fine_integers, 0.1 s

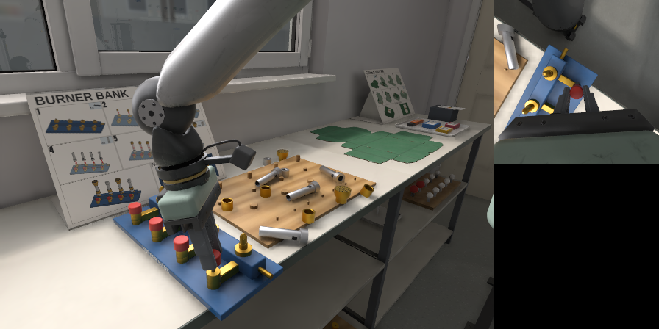R 565 -203 72, -20 12 -97, 50 86 0, 24. Base. Camera 655 156 358, -35 -86 -36, -93 37 1
56522,-20276,7234,-7570,-28112,-951,2442,0,0,0

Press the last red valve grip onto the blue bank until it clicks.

56468,-20324,7145,-7568,-28109,-945,67,-1,1,1
